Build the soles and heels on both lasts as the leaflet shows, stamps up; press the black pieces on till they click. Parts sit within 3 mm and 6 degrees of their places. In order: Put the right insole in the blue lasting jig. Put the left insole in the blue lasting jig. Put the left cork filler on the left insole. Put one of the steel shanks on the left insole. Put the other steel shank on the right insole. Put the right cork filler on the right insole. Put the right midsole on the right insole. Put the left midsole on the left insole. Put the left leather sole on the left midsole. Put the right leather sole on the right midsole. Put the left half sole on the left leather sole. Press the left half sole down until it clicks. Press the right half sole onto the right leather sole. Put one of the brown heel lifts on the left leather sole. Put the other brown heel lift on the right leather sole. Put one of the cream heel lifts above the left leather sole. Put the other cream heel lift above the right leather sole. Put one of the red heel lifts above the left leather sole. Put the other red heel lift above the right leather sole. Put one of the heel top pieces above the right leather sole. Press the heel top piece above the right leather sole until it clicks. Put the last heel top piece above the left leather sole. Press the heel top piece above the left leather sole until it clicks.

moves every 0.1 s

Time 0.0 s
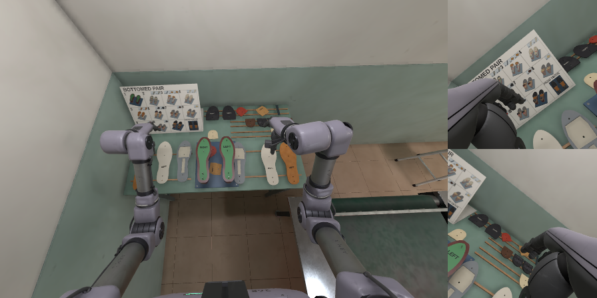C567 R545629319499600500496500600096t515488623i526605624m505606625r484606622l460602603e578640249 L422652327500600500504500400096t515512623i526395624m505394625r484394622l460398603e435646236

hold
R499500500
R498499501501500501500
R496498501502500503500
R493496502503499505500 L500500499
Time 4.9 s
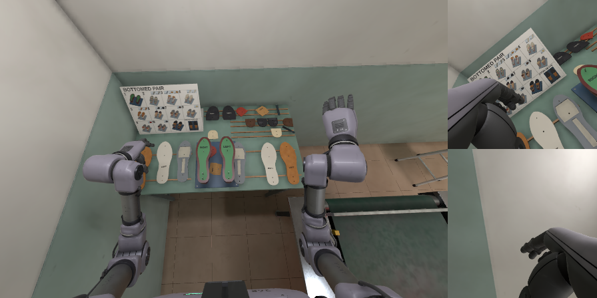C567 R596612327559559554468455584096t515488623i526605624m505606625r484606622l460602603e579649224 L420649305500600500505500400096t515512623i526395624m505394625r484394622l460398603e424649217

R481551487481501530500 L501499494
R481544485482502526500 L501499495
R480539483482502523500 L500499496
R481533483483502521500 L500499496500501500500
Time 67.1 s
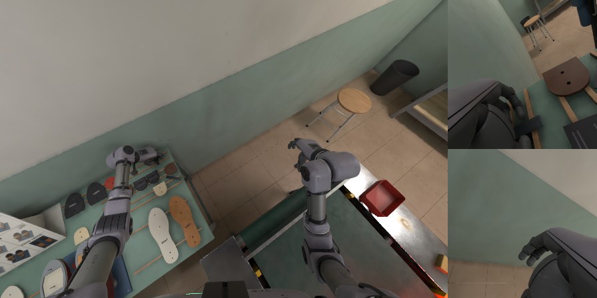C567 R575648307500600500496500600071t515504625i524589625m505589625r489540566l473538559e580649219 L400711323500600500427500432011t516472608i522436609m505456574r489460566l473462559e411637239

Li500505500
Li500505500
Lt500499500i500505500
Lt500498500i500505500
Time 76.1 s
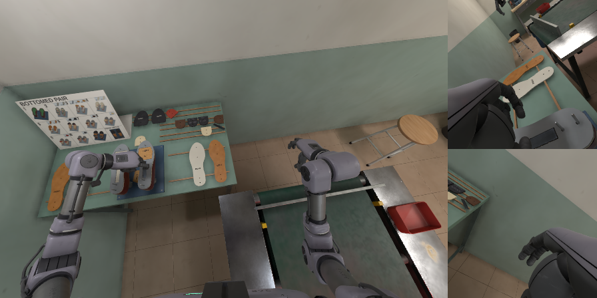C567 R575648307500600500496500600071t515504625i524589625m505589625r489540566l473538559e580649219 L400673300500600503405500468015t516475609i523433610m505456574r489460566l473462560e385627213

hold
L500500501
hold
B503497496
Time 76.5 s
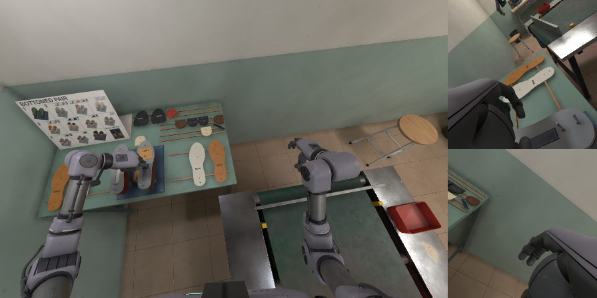C567 R575648307500600500496500600071t515504625i524589625m505589625r489540566l473538559e580649219 L400672300500600503405501468015t516475609i523433610m505456574r489460566l473462560e384627214

B512489484
B523478467
B533468452
B539462443
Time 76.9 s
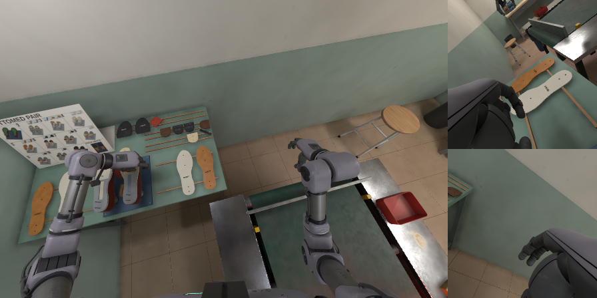C567 R575648307500600500496500600071t515504625i524589625m505589625r489540566l473538559e578649218 L400672300500600503405501468015t516475609i523433610m505456574r489460566l473462560e382627209

B540460442
B537462445
B530470455
B521480469
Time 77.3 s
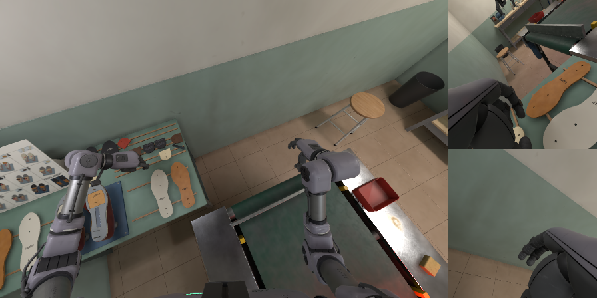C567 R575648307500600500496500600071t515504625i524589625m505589625r489540566l473538559e579649218 L401673300500600502405501468015t516475609i523433610m505456574r489460566l473462560e383627211

B509492487
hold
hold
hold
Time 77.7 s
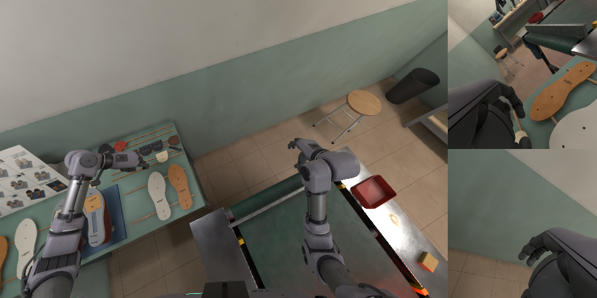C567 R575648307500600500496500600071t515504625i524589625m505589625r489540566l473538559e580649219 L400672300500600502405500467015t516475609i523433610m505456574r489460566l473462560e385627214

hold
hold
hold
L507507509498493500500t500501500i500499500
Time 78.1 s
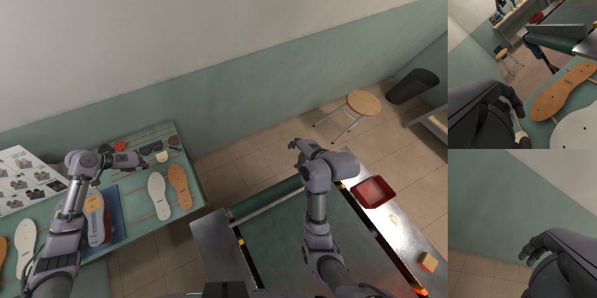C567 R575648307500600500496500600071t515504625i524589625m505589625r489540566l473538559e580649219 L400673300500600502406500467015t516475609i523433610m505456574r489460566l473462560e384627214

L515514519496486499500
L525523531494477499500
L529529539493471500500
L533532543492468501500
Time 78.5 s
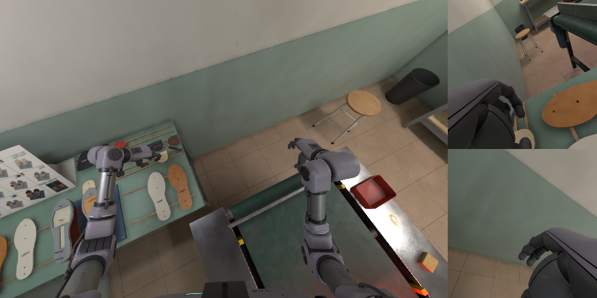C567 R575648307500600500496500600071t515504625i524589625m505589625r489540566l473538559e580649219 L411683313502600493423497436017t516476609i523432610m505456574r489460566l473462560e401638223

L534532544491467502500
L533532544491467504500
L533532544491468505500
L531530541492470506500
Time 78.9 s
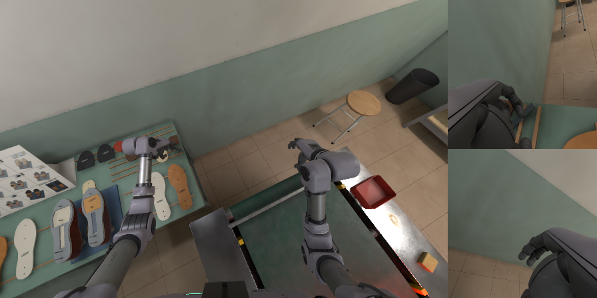C567 R575648307500600500496500600071t515504625i524589625m505589625r489540566l473538559e580649219 L423695329504598481455485412017t516476609i523432610m505456574r489460566l473462560e428643240

L526525534494475506500
L520520526495481505500
L513512517497488504500
L506506509499493502500
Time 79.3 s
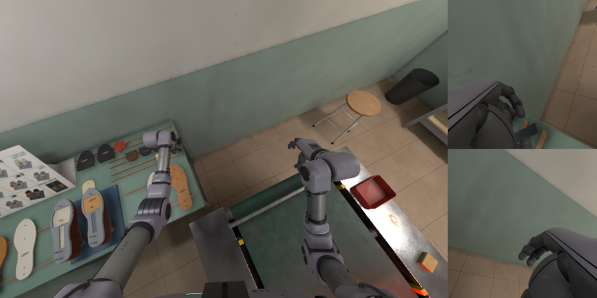C567 R575648307500600500496500600071t515504625i524589625m505589625r489540566l473538559e580649219 L432703340505596474484475405017t516476609i523432610m505456574r489460566l473462560e441638252

hold
hold
hold
hold
hold
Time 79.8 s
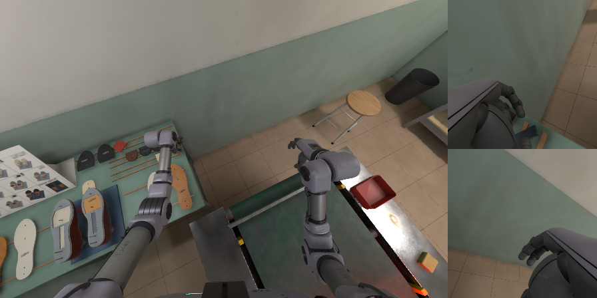C567 R575648307500600500496500600071t515504625i524589625m505589625r489540566l473538559e580649219 L432704340505597475485476404017t516476609i523432610m505456574r489460566l473462560e441638252

L499500500
hold
L499500500
hold
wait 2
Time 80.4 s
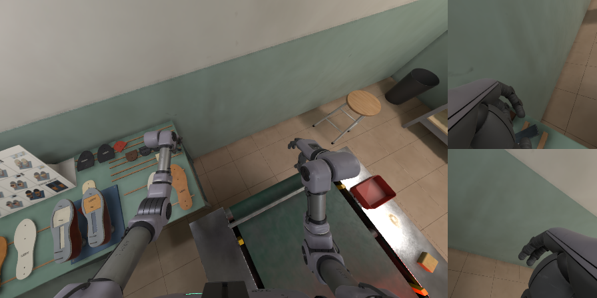C567 R575648307500600500496500600071t515504625i524589625m505589625r489540566l473538559e580649219 L432704340505597475485476404017t516476609i523432610m505456574r489460566l473462560e441638252

L498507499499501499500
L496514499
L496515500499501499500
L498512500
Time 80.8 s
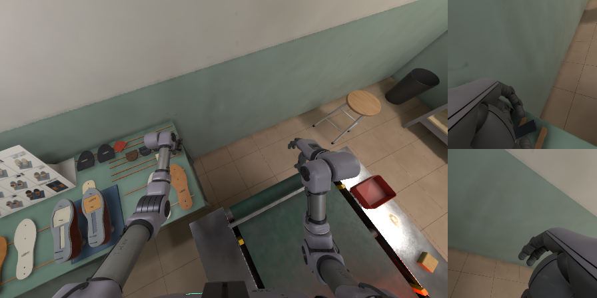C567 R575648307500600500496500600071t515504625i524589625m505589625r489540566l473538559e580649219 L431709340506596473483474405017t516476609i523432610m505456574r489460566l473462560e440637254

L500507500
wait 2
L500500500
Lt500498500i500502500
Lt500495500i500505500
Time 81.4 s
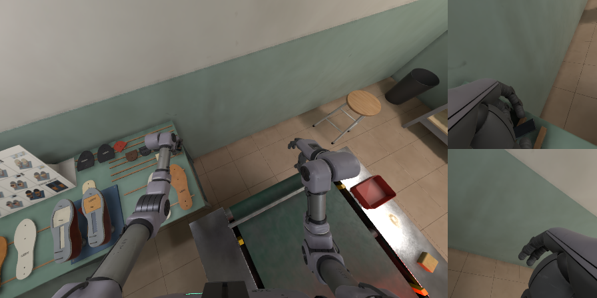C567 R575648307500600500496500600071t515504625i524589625m505589625r489540566l473538559e580649219 L431710340506596473483475405016t516475609i523432610m505456574r489460566l473462560e440636255

Lt500495500i500505500
Li500506500
Li500506500
Lt500499500i500506500
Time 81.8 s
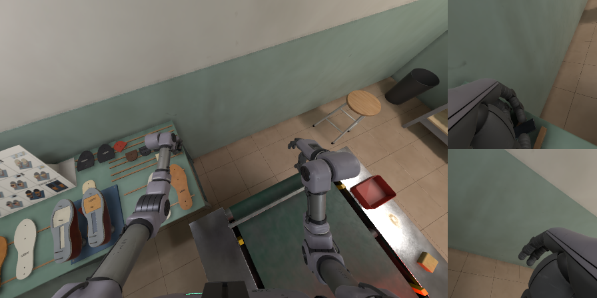C567 R575648307500600500496500600071t515504625i524589625m505589625r489540566l473538559e580649219 L431710340506596473483475405007t516470609i522440610m505456574r489460566l473462560e440636255

Lt500498500i500506500
Lt500497500i500506500
Lt500496500i500506500
Lt500498498i500503497
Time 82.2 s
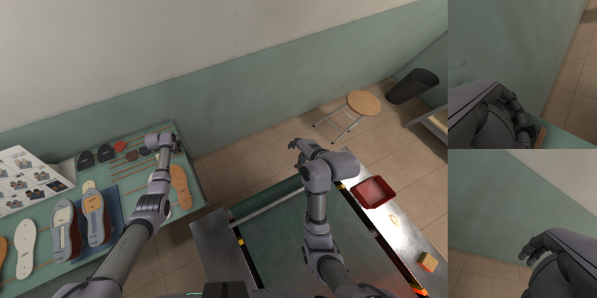C567 R575648307500600500496500600071t515504625i524589625m505589625r489540566l473538559e580649219 L431710340506596473483475405000t516467609i521447610m505456574r489460566l473462560e440636255

Lt501493497i500506496m500500498r500499498l500500498
Lt500499500i500502500m500500501r500499500l500501500
Lt500497501m500500501r500500501l500500501
Lt499497502i500500502l500500501
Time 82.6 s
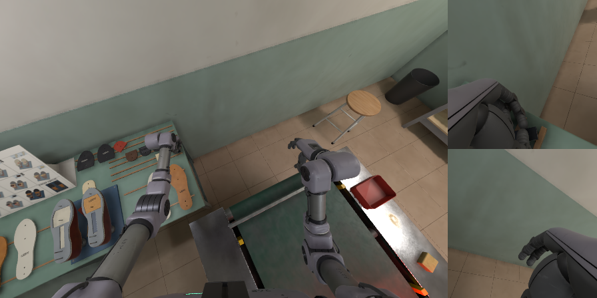C567 R575648307500600500496500600071t515504625i524589625m505589625r489540566l473538559e580649219 L431710340506596473483475405000t516464608i521450609m505456574r489459566l473463559e440636255

Lt499495500
Lt500495500
Lt500499499i500502499
Lt501495497i500505496m500500498r500500498l500500499
Lt501498498i500503498m500500497r500500497l500500497
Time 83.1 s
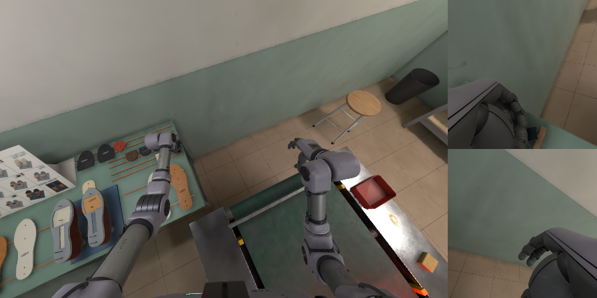C567 R575648307500600500496500600071t515504625i524589625m505589625r489540566l473538559e580649219 L431710340506596473483475405000t515461608i521450609m505456574r489460566l473462559e440636255

hold
Lt500502500i500497500r500500499l500500499
Lt500509501i501488501m500500502r500500501l500500501
Lt500514501i501483501m500500503r500500502l500500502
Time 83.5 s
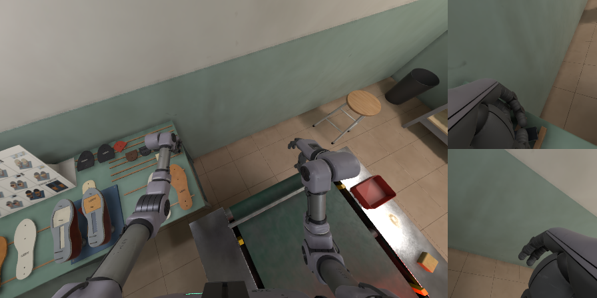C567 R575648307500600500496500600071t515504625i524589625m505589625r489540566l473538559e580649219 L431710340506596473483475405001t515465608i522443610m505456573r489460564l473462558e440636255

Li501485501r500500502l500500502
Lt500507500i501492500
hold
hold
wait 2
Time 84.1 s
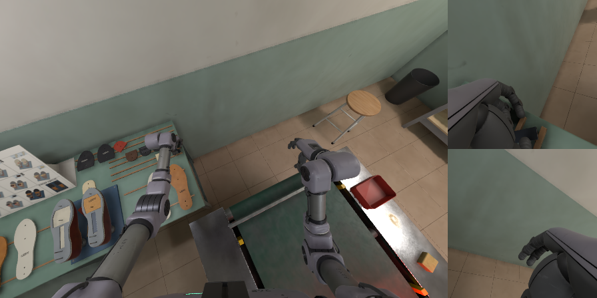C567 R575648307500600500496500600071t515504625i524589625m505589625r489540566l473538559e580649219 L431710340506596473483475405016t515475609i523432610m505456574r489460566l473462559e440636255

L500493500
L500485500
L499483500
L499487500
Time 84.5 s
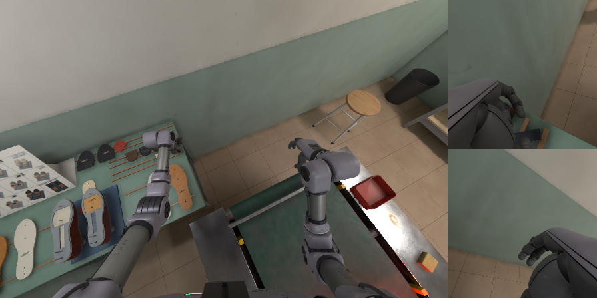C567 R575648307500600500496500600071t515504625i524589625m505589625r489540566l473538559e580649219 L430704340506596473483475405016t515475609i523432610m505456574r489460566l473462559e440637253

L500493500
hold
hold
hold
L496505498500501499500t500498499i500502499
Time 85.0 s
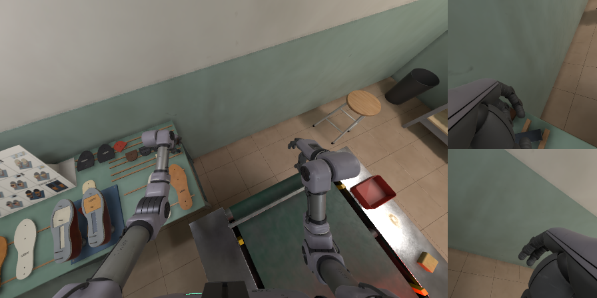C567 R575648307500600500496500600071t515504625i524589625m505589625r489540566l473538559e580649219 L430703340506596473483475405016t515475609i523432610m505456574r489460566l473462559e440638253

L492510495499502498500t501495498i500505498m500500498r500500499l500500499
L492512495499502498500t500498499i500502499m500501500r500500501l500500501
L497510498t501496499i500504499m500500498r500500499l500500499
L500507500t500502501i500499501m500500501r500500501l500500501
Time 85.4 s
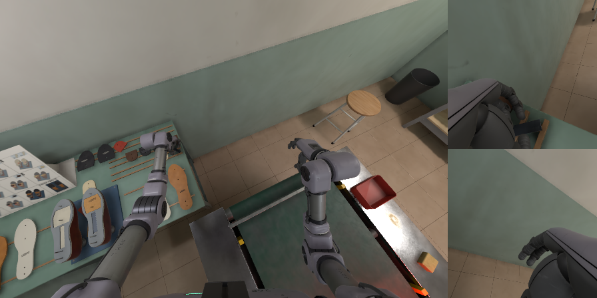C567 R575648307500600500496500600071t515504625i524589625m505589625r489540566l473538559e580649219 L428708338507596472480474406009t516471607i522436608m505456573r489460566l473462559e437637253

Lt500502501
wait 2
Li500499500
hold
L501500500
hold
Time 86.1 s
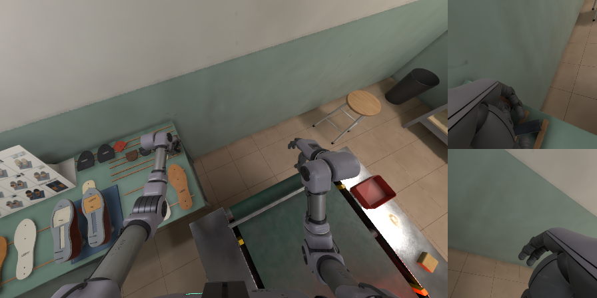C567 R575648307500600500496500600071t515504625i524589625m505589625r489540566l473538559e580649219 L428708338507596472480474405013t516473608i523434609m505456574r489460566l473462560e437637254

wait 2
Lt500496500i500503500
Lt500495500i500505500
hold
Li500505500
